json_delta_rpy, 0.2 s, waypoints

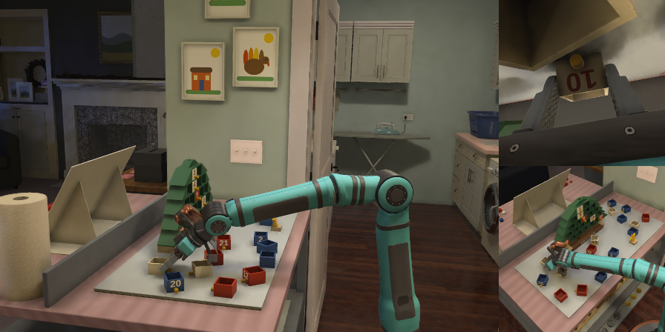R 771 300 41, 69 14 -71, -19 98 0, 50. Base. Camera 71 1576 638, 31 -93 -19, -95 -32 2

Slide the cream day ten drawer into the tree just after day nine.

{"arm": {"position": {"x": -18.9, "y": -6.5, "z": 10.0}, "rotation": {"roll": -0.2, "pitch": 0.0, "yaw": 0.1}, "grip": 0.40}, "base": {"forward": -0.1, "left": 0.2, "turn_left": 0.0}}
